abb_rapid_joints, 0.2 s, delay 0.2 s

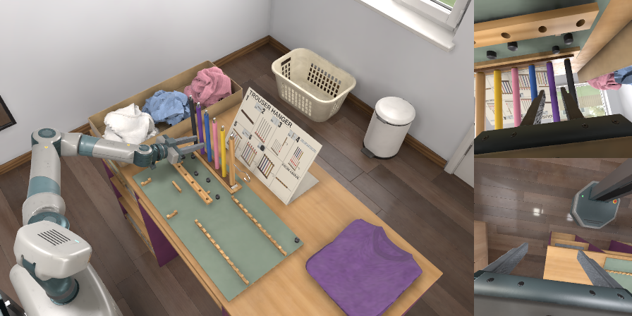R joints 31 109 -9 125 -63 99 -150, 332 -505 312, 0 0 -100, 0 100 0, 128. L joints 63 73 -82 112 1 -38 87, 723 453 124, 94 -1 -35, 1 100 0, 40. Torso joints 658. Base. Camera 143 -552 1442, 39 49 -78, 79 -62 0
T_ROB_R: MoveAbsJ [30.7,108.8,-8.6,124.6,-63.1,99.1,-149.7], vmax, fine, tool0;
T_ROB_R: g_MoveTo 128.0;
T_ROB_L: MoveAbsJ [62.8,73.1,-82.2,112.1,1.2,-38.3,86.7], vmax, fine, tool0;
T_ROB_L: g_MoveTo 40.1;
Set_torso [657.7];
Set_base [0.0,0.0,0.0];

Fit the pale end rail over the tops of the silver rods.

T_ROB_R: MoveAbsJ [30.4,108.7,-8.4,124.5,-63.1,99.1,-149.7], vmax, fine, tool0;
T_ROB_L: MoveAbsJ [69.9,78.3,-87.8,116.3,19.8,-32.5,63.0], vmax, fine, tool0;
T_ROB_L: g_MoveTo 39.9;
Set_base [0.1,0.0,0.0];
